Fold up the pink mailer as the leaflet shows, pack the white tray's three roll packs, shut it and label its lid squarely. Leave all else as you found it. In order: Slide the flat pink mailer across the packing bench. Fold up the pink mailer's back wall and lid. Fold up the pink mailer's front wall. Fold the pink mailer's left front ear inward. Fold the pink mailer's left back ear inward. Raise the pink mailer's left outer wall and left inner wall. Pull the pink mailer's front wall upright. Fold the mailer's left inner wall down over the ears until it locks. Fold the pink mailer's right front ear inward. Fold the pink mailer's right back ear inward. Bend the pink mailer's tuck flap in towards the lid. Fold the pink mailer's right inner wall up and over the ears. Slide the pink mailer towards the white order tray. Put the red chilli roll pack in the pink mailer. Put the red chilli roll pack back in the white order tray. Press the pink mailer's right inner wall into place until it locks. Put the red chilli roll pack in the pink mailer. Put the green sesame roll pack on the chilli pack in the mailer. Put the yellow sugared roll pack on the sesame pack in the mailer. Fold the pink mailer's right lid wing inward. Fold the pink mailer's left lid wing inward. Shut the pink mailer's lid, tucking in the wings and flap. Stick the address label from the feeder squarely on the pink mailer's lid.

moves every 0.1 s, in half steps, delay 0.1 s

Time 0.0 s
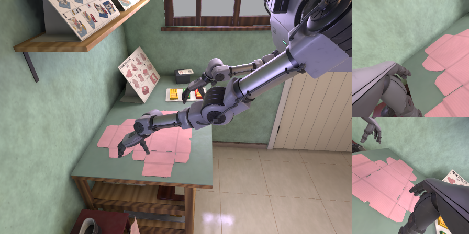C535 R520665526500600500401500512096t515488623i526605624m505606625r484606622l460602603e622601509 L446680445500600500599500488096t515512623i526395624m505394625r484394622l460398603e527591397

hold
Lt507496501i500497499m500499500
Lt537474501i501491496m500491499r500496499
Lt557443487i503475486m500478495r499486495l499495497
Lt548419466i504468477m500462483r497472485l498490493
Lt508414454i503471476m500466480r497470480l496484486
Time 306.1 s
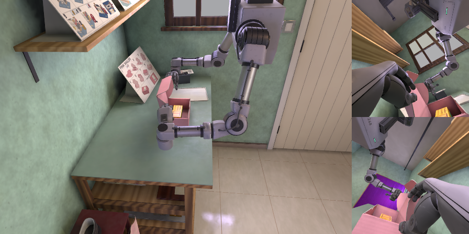C535 R491674596503547412473415454059t515510624i524584625m505584625r486584622l464584609e567648634 L485668506512542590513589457019t515471625i522437626m505436626r488436623l468435611e555647449

R461410507476504470500 L464456491505500473500i501489499r499490499
R469428506481504477500 L468448512506500466500r499495499l499497499
R482462503490504488500 L470446524507498464500i500499500l500499500
L477458521507498472500
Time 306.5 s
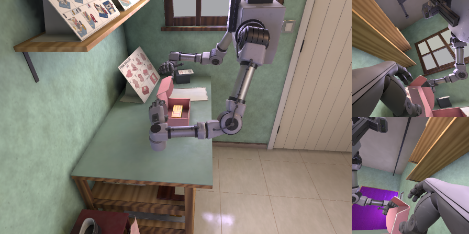C535 R483655597509532406455417468059t515510624i524584625m505584625r486584622l464584609e564645637 L478660502520535591530586460059t515490624i524416625m505416625r486417622l464416609e549644447

L489480508
hold
hold
hold
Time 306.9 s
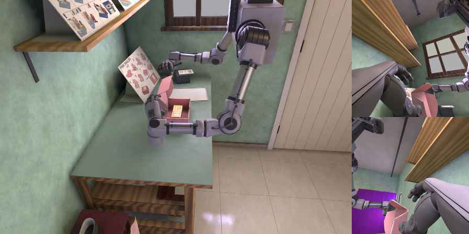C535 R482654597508530405453417470059t515510624i524584625m505584625r486584622l464584609e564645637 L475654504524530592541583462059t515491624i524416625m505416625r486416622l464416610e549644448

R496506458499502494500 L494506546499502494500
R491510418500504490500 L490510587498504488500
R490510412500504492500 L495508593499504492500
R494506434 L502506567500502498500
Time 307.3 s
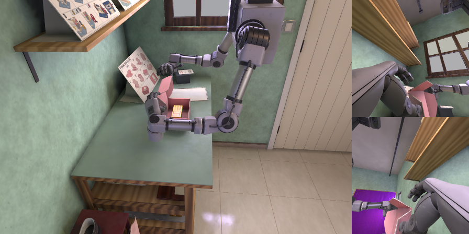C535 R481655587508529405449419471059t515510624i524584625m505584625r486584622l464584609e565648632 L474655515527529592544581461059t515491624i524416625m505416625r486416622l464416610e548647454

R498508445 L508506551
R502508459 L511508539
R509512474501500504500 L515512524501500504500
R518516488500500508500 L520516508501500508500t500499500
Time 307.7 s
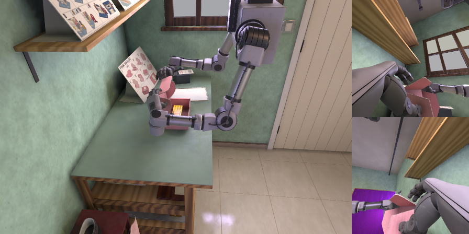C535 R481657577508530405449419471059t515510624i524584625m505584625r486584622l464584609e566652623 L475656525527529592544581461059t515491624i524416625m505416625r486416622l464416610e549651463

R528514495502502520500 L530514498502500520500
R538510497504502530500 L538512497504498530500
R542512496504500534500 L542512496504500534500
R542514496503498536500 L542514496505500536500
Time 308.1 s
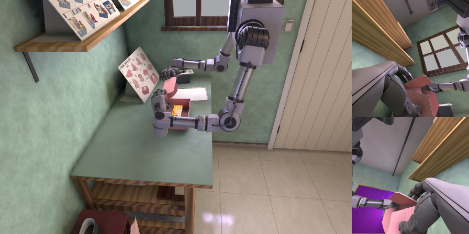C535 R487659575502532405462413469060t515510624i524584625m505585625r486584622l464584609e570653623 L481659525522532592531587463059t515490624i524416625m505415625r486416622l464416610e553652463

R540514495503500536500m500498500 L540514497503500536500
R538516495503500536500m500497500 L538516497503500536500t500501501
R538520495503500536500 L538520497505500536500m500503500
R536522495505500536500t500499500m500497500 L536522497505500536500
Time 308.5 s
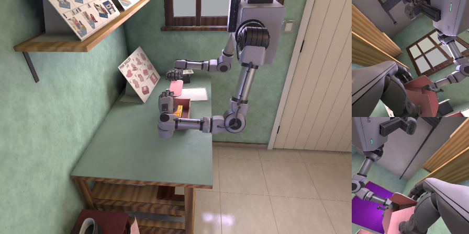C535 R494662575494534406485407467060t515510624i524584625m505585625r486584622l464584609e575654623 L489662524513534593507593465060t515490625i524416625m505415625r486416622l464416610e558652461

R534524496505500536500m500497500 L534524498505502536500m500503500
R534526496505498536500 L534526498503502536500t500498500i500502500m500501500r500502500l500502500
R530528496503498536500m500496500 L530528498502500534500t500493499i500504500m500502500r500505500l501505500
R530530496503500536500 L530530498505500536500t501488499i500506500m500503500
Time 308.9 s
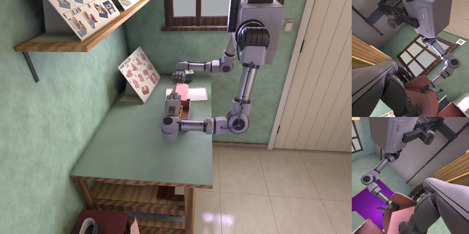C535 R501667574485534407510407465060t515509624i524584625m505585625r486584622l464584609e579654623 L496667524505534594483593467058t515490625i524417625m505415625r486417622l464417610e562653460

R528532497504500534500t499500500 L526532499505500536500t501491499
R524534498504500534500 L524532499502500534500i500505499m500505499r500502500l500502500
R522536498505498536500 L522534498502500534500t500497500i500504500m500506500r500505500l501505500
R520534496504498534500 L520534498504502534500t500499500m500505500
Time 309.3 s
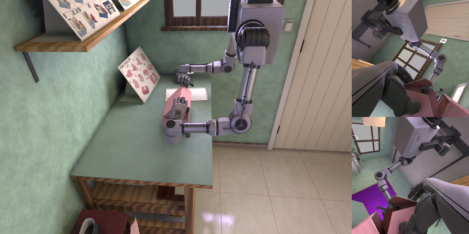C535 R506674573477531408532413462060t515510624i524584625m505584626r486584622l464584609e582655622 L501673523496532595461587469048t516483624i523422625m505417625r486422622l465422610e565654461

R512522498502500522500 L512524500502502522500t499500500i500501500
R502508500m500497499 Lt500501500
Rm500498499 Lt500501500i500499500m500503500
L496500501500500500500t500501500
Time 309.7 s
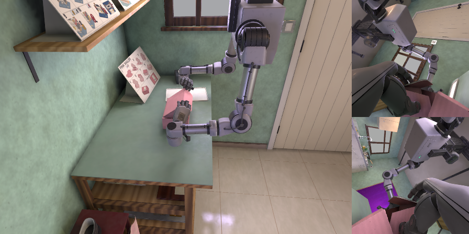C535 R508677573473529408543419461060t514509624i524584625m505583625r486584622l464584609e582655621 L503677523493530595450581471048t515484624i523423625m505418626r487424622l466425610e565654462

Lt500501500m500502500
hold
Rt501501500m500499500
Lt500501500
R498500498t501502500
hold
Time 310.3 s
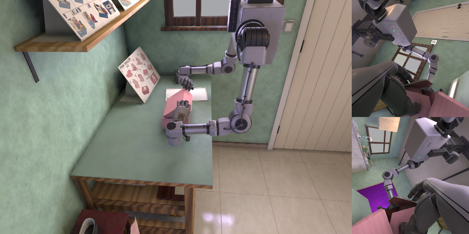C535 R508677573473529408543419461060t515509624i524584625m505583625r486584622l464584609e582655621 L503677523493530595450581471050t515485624i523422625m505418626r487425622l466426610e565654462

Rm500499500
R500500498m500500501
hold
R503488507499502494500t501501501i500502500m500502500r500502500l500502500
R513468526497504486500t501500501
R520458533496508476500
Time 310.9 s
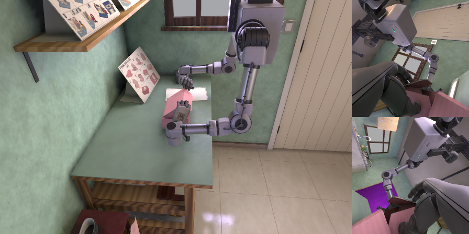C535 R508677573473530408542418461061t515508624i524584625m505584626r486584622l464585609e583655622 L503677523493530595450581471050t515485624i523422625m505418626r487425622l466426610e565654462

R523468524492512469500t500499500
R522480508490514467500
R522486500491516465500
R522488498491516465500
